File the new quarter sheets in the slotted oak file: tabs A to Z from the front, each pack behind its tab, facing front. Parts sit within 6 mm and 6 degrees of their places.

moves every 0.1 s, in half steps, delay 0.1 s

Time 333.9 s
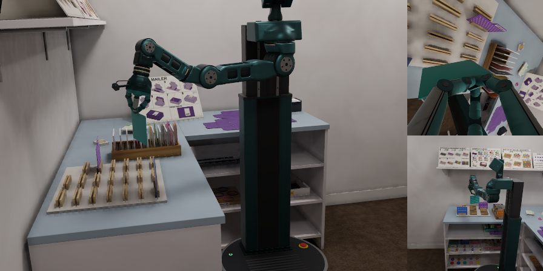C515 R432582659475586543504456590000t500494651i505503651m492505652e500555676

B449498529
B456499525
B465499519
B474499515
R500500496 B484500509
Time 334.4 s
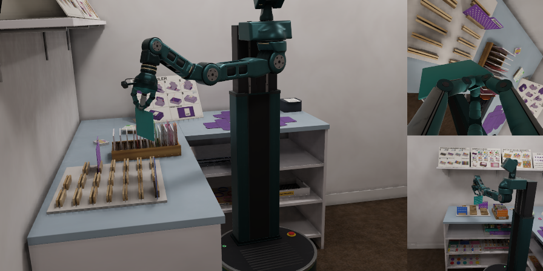C515 R435582670470587540495456590000t500494651i505503651m492505652e501555694

B493500503
B499500495
B501500482
B500500467
R497500505 B500500453
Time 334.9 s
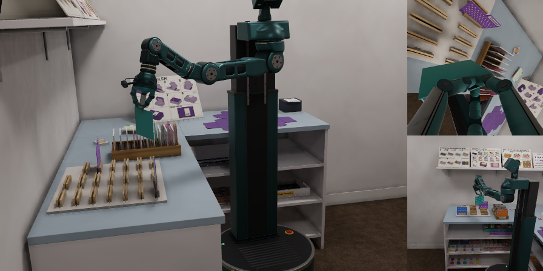C515 R433582675470586541496456590000t500494651i505503651m492505652e499555699

B500500441
B500500433
R500500500 B500500430
B500500430
B500500433
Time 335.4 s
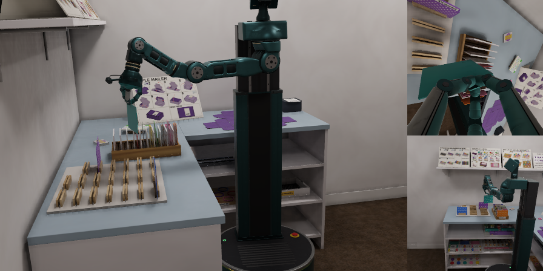C515 R416582707480586546516456588000t500494651i505503651m492505652e486555715

B500500439
B500500449
B500500462
R502498496 B500500477
B499500491
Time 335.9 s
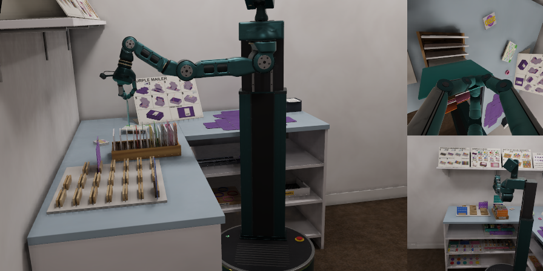C515 R408582740491587549534456583000t500494651i505503651m492505652e477554733

R503500495
hold
hold
hold
R499530497499502497500
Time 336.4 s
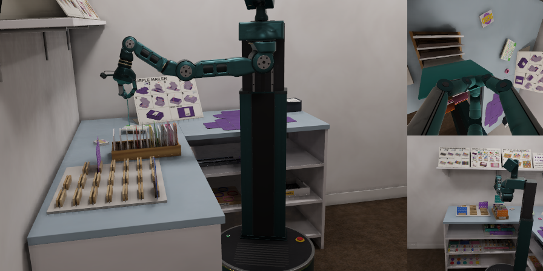C515 R408582742491586550536456583000t500494651i505503651m492505652e477555735

R500562496
R500580496
R499584497
R500580500
R502572501
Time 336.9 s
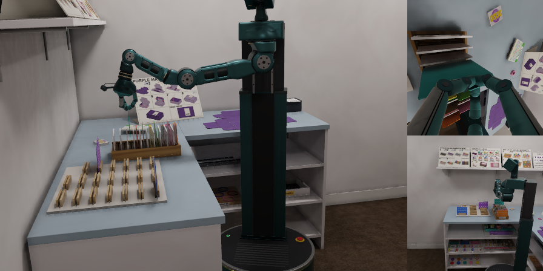C515 R407598741493587549536456582000t500494651i505503651m492505652e478565734

R502554501
R500538500498500499500
R500530500
R501530503
R499528502
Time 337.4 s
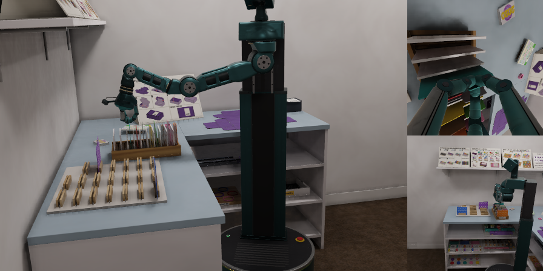C515 R408612741494587549535456583000t500494651i505503651m492505652e480573735

R500524500
R501516498
hold
hold
hold
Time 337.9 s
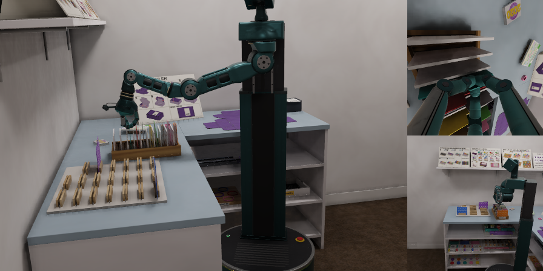C515 R408617742493587549536456583000t500494651i505503651m492505652e481576735

R500500500t500513492i484491488m518490488
R500502500t500499500i499500500m501500500
R500504500i501500500m499500500
R503504499t500499500i501501500m499500500
Rt500499499i501501499m499500499
R500496500t500498499i502501499m499501499
R499470497t500491500i507504500m493504499
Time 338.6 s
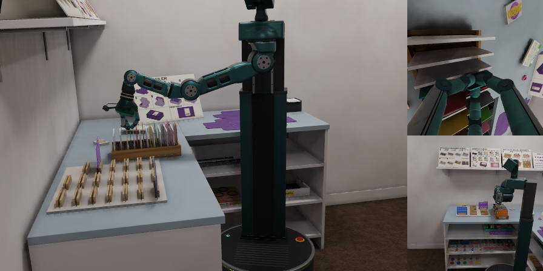C515 R408618742493587549536456583004t500491652i508504652m489506653e481577735

R498444490499500502500t500485501i513508501m487507499
R496444460493498505500t500486501i512507501m490506500
R495458427486498506500
R496476405483498507500
R498490397481498506500
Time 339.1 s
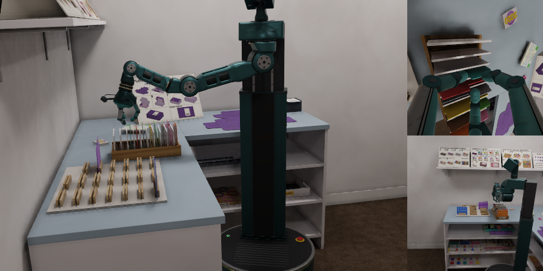C515 R407607733490589544536462585032t500476652i520512652m478513652e480571732

R503498395479498505500
R506498395479498505500
R510500395479498505500
R514498397478498504500
R517498398477498501500
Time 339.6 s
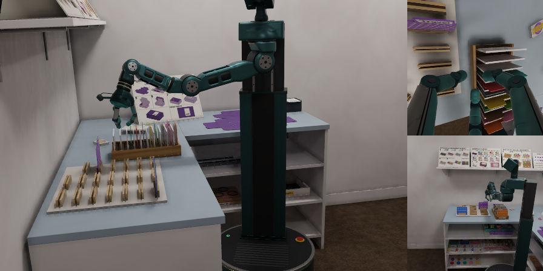C515 R407606704485595526536480591034t500475652i521512652m478513652e482570721

R519498399477498501500
R524496399477498501500
R528498400478498499500
R533498400479498498500
R534500401477498497500
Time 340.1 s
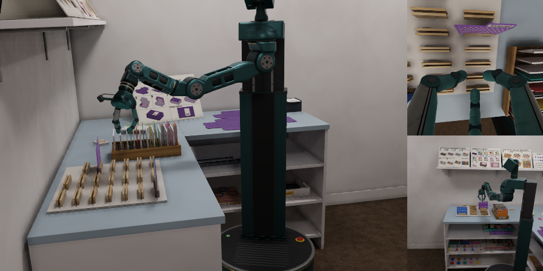C515 R413605675484599505534500594034t500475652i521512652m478513652e486572712

R537502404477498497500
R541504406478498495500
R543504405477498492500
R547504407477498492500
R550502409477500492500
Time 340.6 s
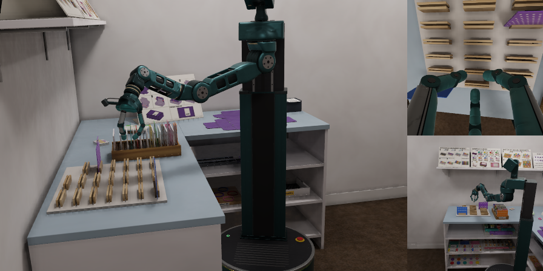C515 R424606648489598485533518593034t500475652i521512652m478513652e491574704

R554502411476500490500
R555502414477498488500
R558502415477496488500
R562502417477498488500
R563502420478498486500
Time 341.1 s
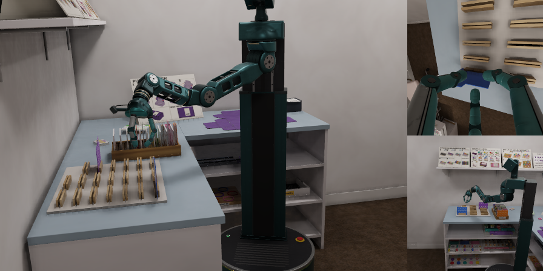C515 R439607623499593464535534587034t500475652i521512652m478513652e497578696

R556502432481498488500
R544502451487498491500
R526500473491498495500
R506500492496500498500
hold
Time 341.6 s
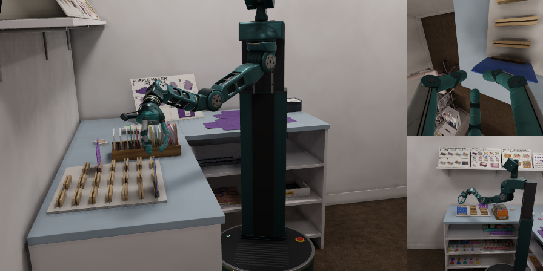C515 R453607607508587451537543583034t500475652i521512652m478513652e502582692

hold
hold
hold
R497522501t500505500i496498500m504498500
R496544500
R496548500t500505500i496498500
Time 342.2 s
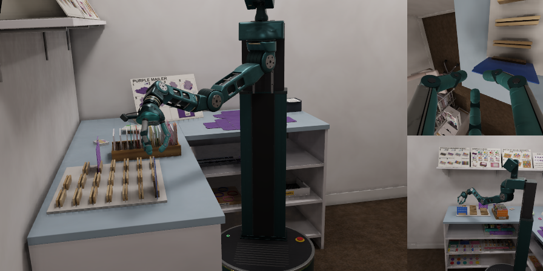C515 R452609607508587451537543582032t500476652i521512652m478513652e502582692

R500540500t500505500i496498500m504498500
R504528502t500505500i496498500m504498500
R504516502t500505500i496498500m504498500
R502508501t500505500i496498500m504498500
Rt500505500i496498500m504498500
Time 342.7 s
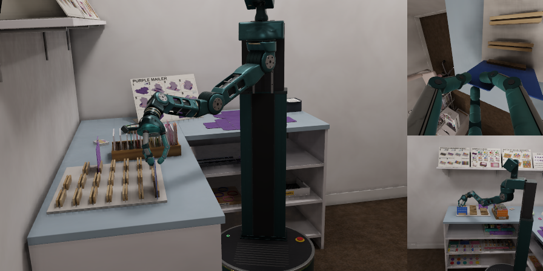C515 R452618607508587451537543582018t500484652i515509652m484509652e503585693

R501502498t500505500i496498500m504498500
Rt500505500i496497500m504498500
Rt500505500i496497500m504498500
Rt500505500i495497500m504498500
Rt500500499i495497500m501500500
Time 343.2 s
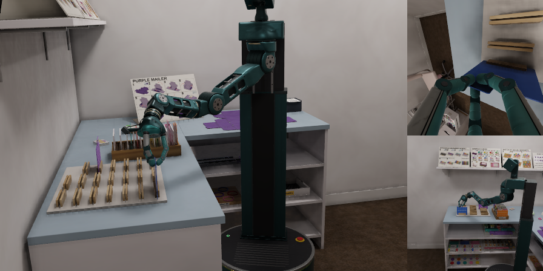C515 R452619607508587451537543582005t500491653i509505653m489506653e503585693

Rt500502499i499499499m502499499
Rt500512494i487492491m514492491
Rt500522487i476486480m526485481
Rt500527481i469482471m533481472
R500496500m531482473
R500480500i470483473
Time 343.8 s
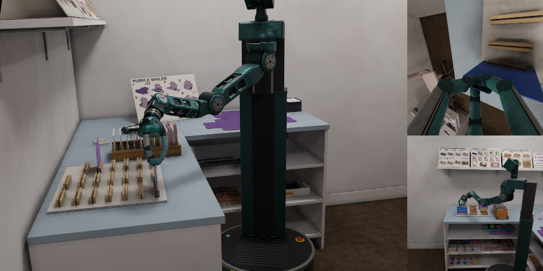C515 R452619607508587451537543582000t500495652i506503651m492505652e503585693

R500458500
R500432500
R502410501
R500398500
R502398501
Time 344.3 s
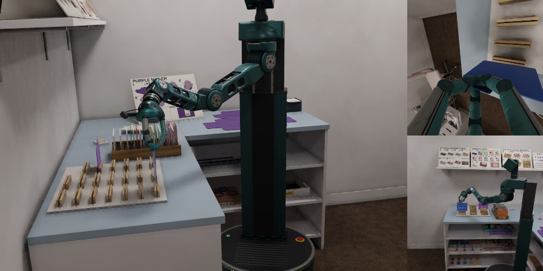C515 R452602607508587451537543582000t500495652i506503651m492505652e502581692

R516404499501494498500
R533416497500486496500
R556442496501476494500
R575470499501468494500
R582488503501466494500
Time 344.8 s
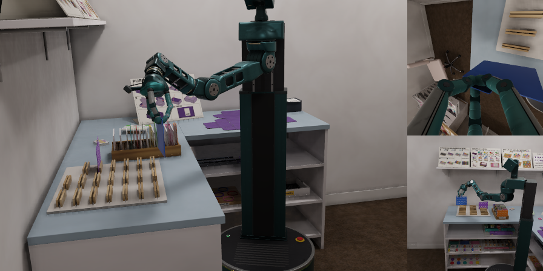C515 R462581607517587453527542587000t500495652i506503651m492505651e500569688

R580492506500464496500
R578494512498464495500
R574496514498464495500
R571500519499464497500
R569502523500464500500
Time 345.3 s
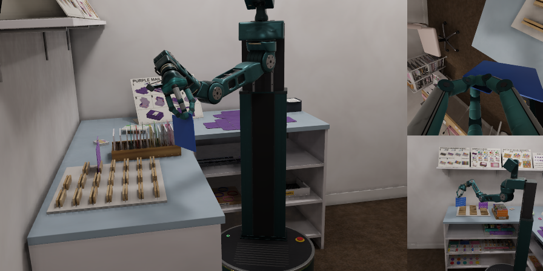C515 R483579610535585461499542591000t500495652i506503651m492505651e503573687

R566504526500464500500
R563506526500464500500
R559506529497464501500
R556506532497464501500
R550510533499464502500
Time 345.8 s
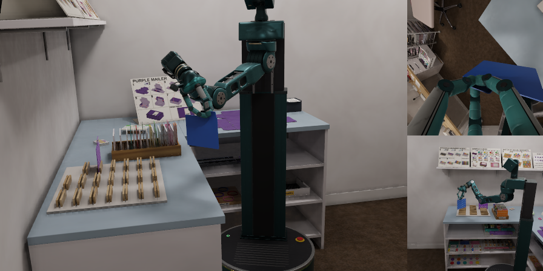C515 R501580618544585473469543585000t500495652i506503651m492505651e506578686

R546510533498466504500
R539508529498470504500
R528504524498478504500
R516500513499488502500
R504500505
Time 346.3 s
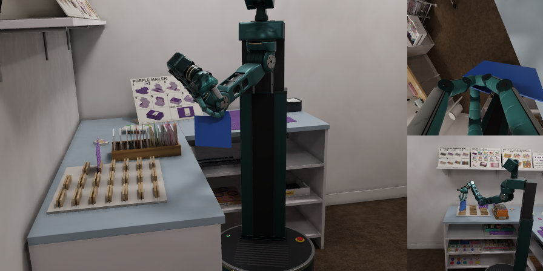C515 R511582626547587483447543573000t500495652i506503651m492505651e509582685

R500500500501498498500
hold
hold
B500500499
B500500492
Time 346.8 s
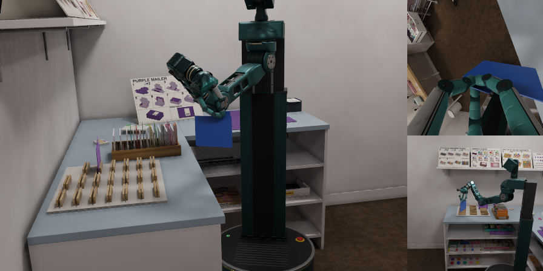C515 R512582626547587484446543572000t500495652i506503651m492505651e509582685

B500500480
R497500501 B500500466
B500500454
R496498503500502500500 B500500444
B500500435
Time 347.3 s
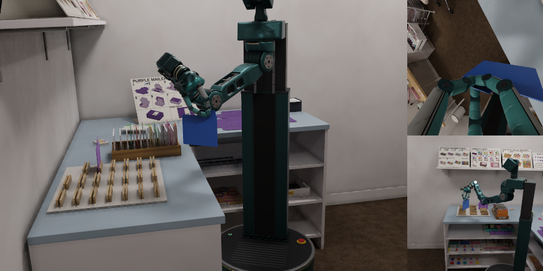C515 R496582633545587479454543578000t500495652i506503651m492505651e502582691

R499500502 B500500429
B500500426
B500500426
B500500429
B500500434
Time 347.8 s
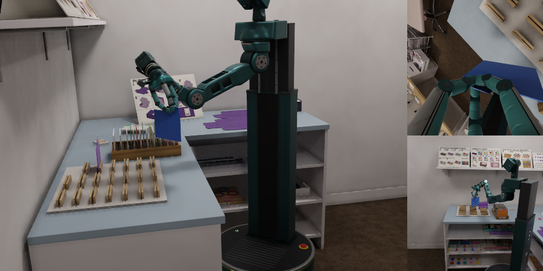C515 R463582657538587467478543587000t500495652i506503651m492505651e485582711

B500500441
B500500451
B500500463
B500500476
R502500496 B500500489
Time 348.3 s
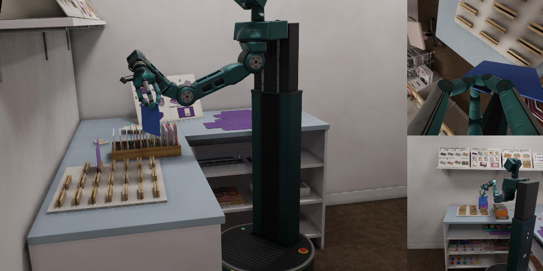C515 R445582678531586460495543590000t500495652i506503651m492505651e476582728

R503500495 B502500491
B506500481
R499500502 B511500465
B516499451
B519499439
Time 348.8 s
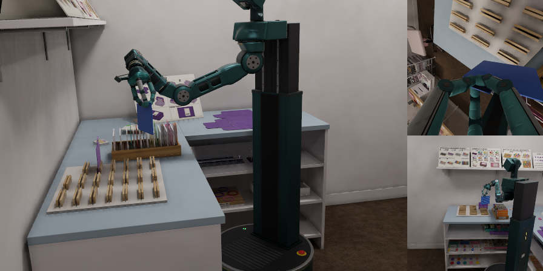C515 R436582686527587458502543590000t500495652i506503651m492505651e472582733

B521499433
R499500502 B522499430
B522499430
B520499435
B518499443
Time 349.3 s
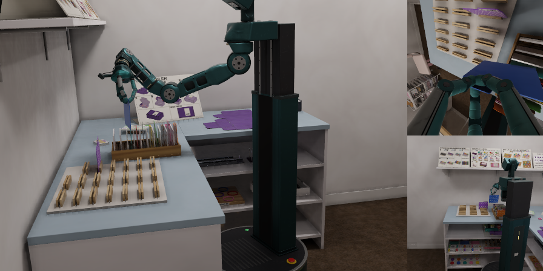C515 R411582714516587453525543587000t500495652i506503651m492505651e458582751

B515499454
B510499468
R502498496 B505500484
R503498495
hold
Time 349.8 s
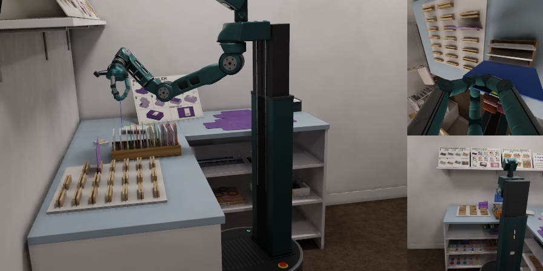C515 R402582730510586451536543583000t500495652i506503651m492505651e452582763

hold
R500500500
hold
hold
hold
R500530496501502498500
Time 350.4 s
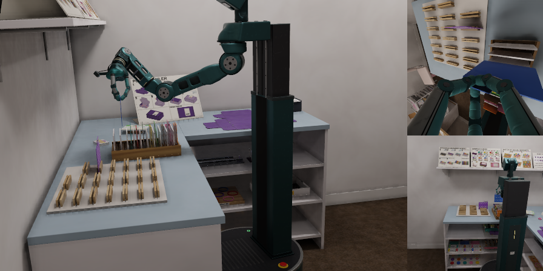C515 R402582730510587451536543583000t500495652i506503651m492505651e452582762

R499562493500502496500
R498580495500502496500
R498584499
R500582500
R502572501
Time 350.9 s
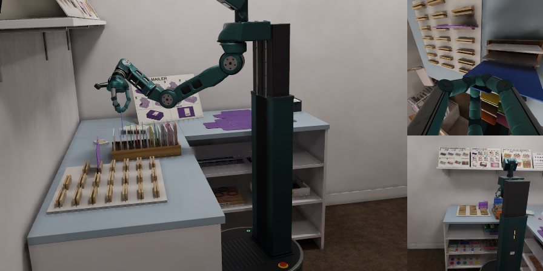C515 R402598729511586451538542582000t500495652i506503651m492505651e456591760

R502552501
R500536500
R500530500
R500530500
R500528500
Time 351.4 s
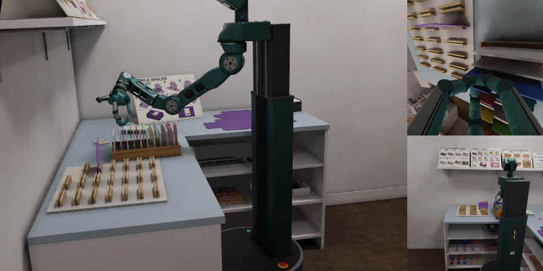C515 R402612729511586451538542582000t500495652i506503651m492505651e461598760

R500526500
R500516500
hold
hold
R500500500t500519487i476486481m524486481
R500502500t500507496i491495495m509495495
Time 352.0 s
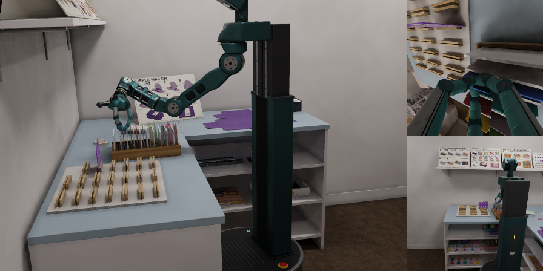C515 R402617729511587451538542582000t500495652i506503651m492505651e462600759

R501504498t500499500i501500500m499500500
R501504498t500499500
R500502500t500499499i501501499m499500499
R500496500t500498499i501501499m499500499
R500472500t500494500i504503500m496502500
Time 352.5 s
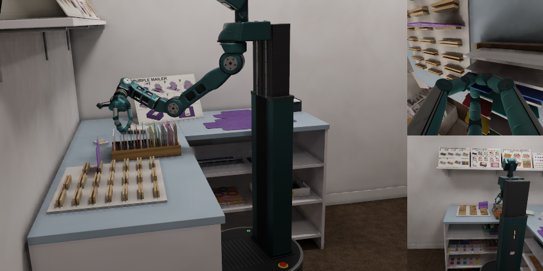C515 R402618729511587451538542583003t500492652i508505652m489506652e462600759

R497448494t500488501i510506501m490506500
R483440473t500485501i513507501m487507500
R468446449498500499500m492505501
R456462429497500501500
R454480417497500501500
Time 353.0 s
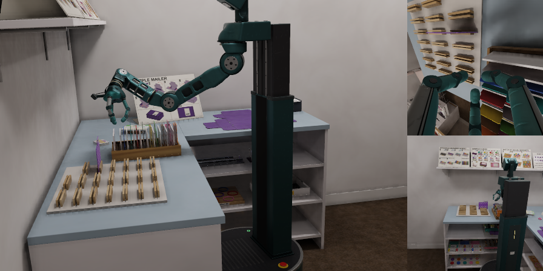C515 R397605721511586450538543582032t500476652i520512652m478513652e457593757

R456494411m501500500
R460500409498502504500
R464506409500502504500
R471512410503502504500
R476514422503502504500
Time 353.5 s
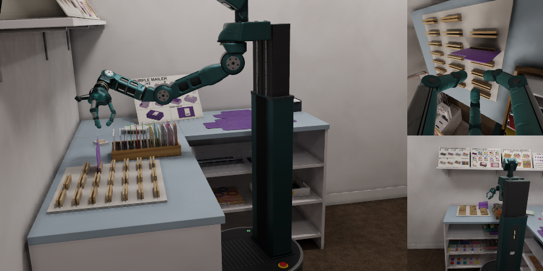C515 R386604697510586450538543582034t500475652i522512652m478513653e451582744

R484514440
R492508469501500503500
R498502490
R500500500
hold
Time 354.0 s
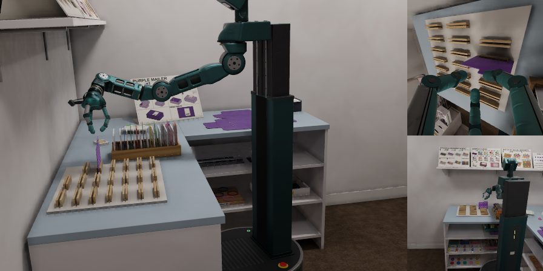C515 R383606686509587451537543582034t500475652i522512652m478513653e449577736

R500504500t500503500i498499500m503498500
R500524500t500505500i496498500m505497500
R499544502t500505500
R499548502t500505500i496498500m505497500
R500538500t500505500i496498500m505497500
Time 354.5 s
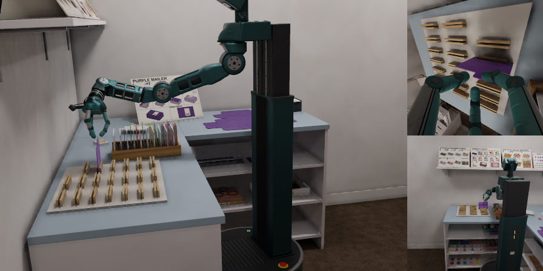C515 R383613686509587451537543582025t500480652i518511652m482510653e450579736

R503526499t500505500i496498500m505497500
R504518500t500505500i496498500m505497500
R502510501t500505500i496498500m505497500
Rt500505500i496498500m505497499
R500500500t500505500i496497500m505497499
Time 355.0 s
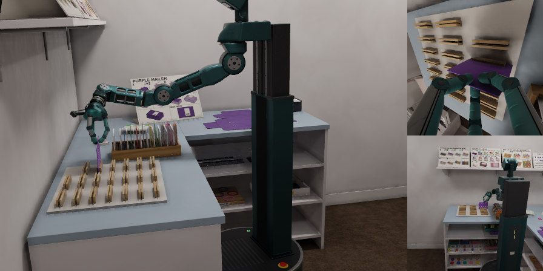C515 R384618686509587451537543582010t500488653i513508653m489506653e451581737

R500500500t500505500i496497500m505497500
Rt500500499i495497500m501500500
Rt500499499i495497500
Ri495497499
Rt500507498i493496496m510494495
Rt500517492i481489486m523487485
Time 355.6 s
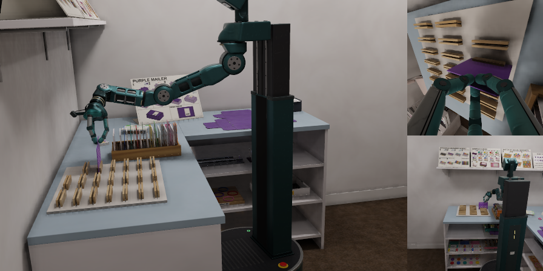C515 R384618686508587451537543582004t500489652i508504653m490506654e451581737

Rt500525484i471483474m533481473
Rt500525482i469482471m534480469
R500496500t500524483i470483472m534481470
R500480500
R500458500
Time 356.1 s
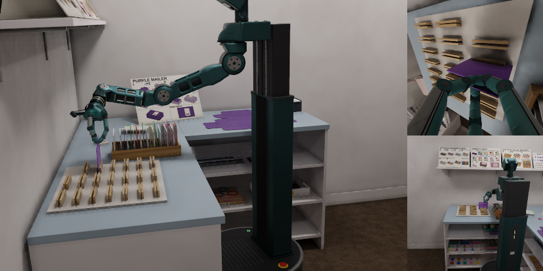C515 R384618686509587451537543582000t500494651i506503651m492505653e451581737

R500432500
R500412500
R500402500
R501400503
R501404516
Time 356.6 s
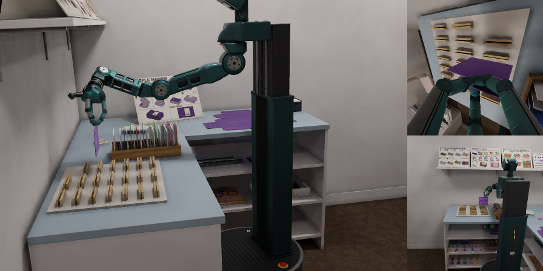C515 R384597686508587451537543582000t500494651i506503651m492505653e449575736

R502414535
R502442564
R505468589498500499500
R508486601i471483473
R511492603499498497500
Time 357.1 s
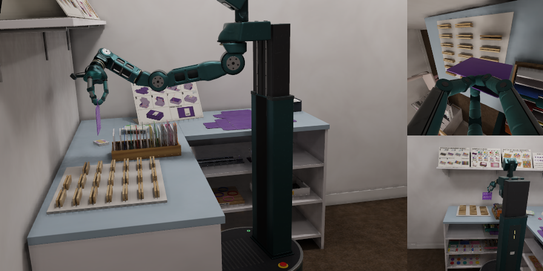C515 R385580702508586450537544582000t500494651i506503651m492505653e446566744

R516498599
R519502596500498500500
R523508598502498501500
R526512595
R523510580500498500500
